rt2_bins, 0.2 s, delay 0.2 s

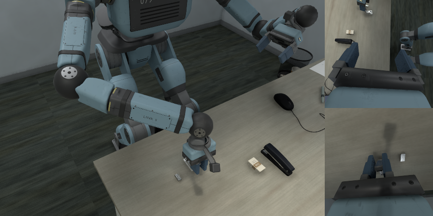R 709 -203 45, 17 -1 -99, -5 -100 0, 19. L 577 199 294, 1 -79 -61, -99 6 -9, 94. Camera 1046 -586 751, -61 42 -67, 54 84 3

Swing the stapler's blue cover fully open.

0 128 128 130 128 127 128 171 128 128 128 128 128 128 0
